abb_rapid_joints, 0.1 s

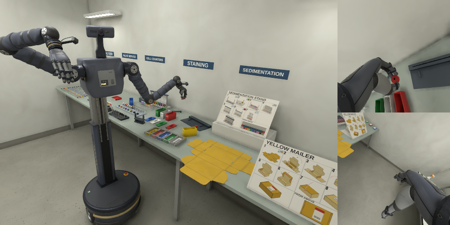R joints 9 120 20 118 109 -69 37, 427 -330 600, 0 0 -100, 100 0 0, 96, tips 15 -12 123, 21 106 124, 4 106 125, -13 107 122, -28 104 102. L joints 1 27 70 100 -11 -94 27, 180 741 250, 0 0 -100, 19 -98 0, 18, tips 14 -30 124, 24 -64 125, 6 -64 125, -10 -43 56, -22 -42 51. Torso joints 882. Base. Camera 1417 -560 777, -69 62 -36, 66 75 2
T_ROB_R: MoveAbsJ [8.8,119.9,20.5,118.3,109.0,-68.8,37.2], vmax, fine, tool0;
T_ROB_R: g_MoveTo 96.0;
T_ROB_R: Set_thumb [14.9,-12.1,123.1];
T_ROB_R: Set_index [21.1,105.7,124.2];
T_ROB_R: Set_middle [4.0,106.3,125.3];
T_ROB_R: Set_ring [-12.5,106.7,121.6];
T_ROB_R: Set_little [-28.1,104.4,102.2];
T_ROB_L: MoveAbsJ [1.5,27.3,70.2,100.4,-10.6,-94.0,26.9], vmax, fine, tool0;
T_ROB_L: g_MoveTo 18.1;
T_ROB_L: Set_thumb [13.7,-30.5,124.2];
T_ROB_L: Set_index [23.5,-63.5,125.4];
T_ROB_L: Set_middle [5.8,-63.6,125.0];
T_ROB_L: Set_ring [-10.0,-43.0,55.9];
T_ROB_L: Set_little [-21.8,-42.0,51.0];
Set_torso [881.8];
Set_base [0.0,0.0,0.0];

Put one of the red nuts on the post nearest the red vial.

T_ROB_R: MoveAbsJ [9.5,119.6,20.3,118.6,109.0,-69.1,37.3], vmax, fine, tool0;
T_ROB_R: Set_thumb [14.9,-12.0,123.1];
T_ROB_L: MoveAbsJ [1.4,27.2,70.5,100.6,-10.4,-94.0,26.7], vmax, fine, tool0;
T_ROB_L: g_MoveTo 3.1;
T_ROB_L: Set_thumb [14.9,-41.0,121.4];
T_ROB_L: Set_index [22.7,-57.8,124.3];
T_ROB_L: Set_middle [5.7,-59.7,123.1];
T_ROB_L: Set_ring [-10.1,-43.3,55.6];
T_ROB_L: Set_little [-21.4,-42.0,51.0];
Set_base [-51.8,-0.4,1.1];
